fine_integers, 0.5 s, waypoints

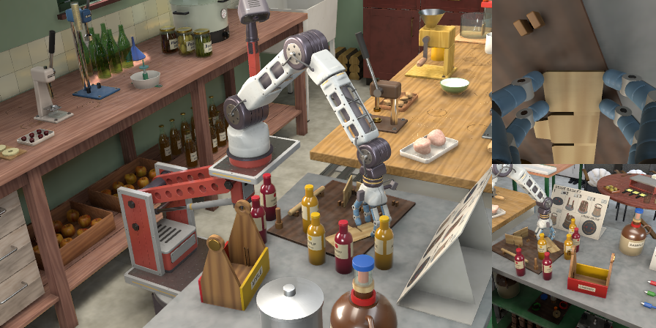R 846 -199 25, -2 -2 -100, 85 -53 -1, 61, tips 18 -39 147, 18 38 146, -18 37 147, -18 -37 146. Base. Camera 1475 -1805 1110, -50 75 -44, 85 52 -8
84598,-19851,2472,27367,15235,-507,6073,1839,-3868,14662,1842,3805,14599,-1842,3659,14692,-1842,-3739,14633,0,0,0

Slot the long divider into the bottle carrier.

86256,-19324,2337,28104,13865,-544,6184,1837,-3965,14661,1842,3824,14606,-1842,3628,14674,-1842,-3728,14723,-2,-9,0
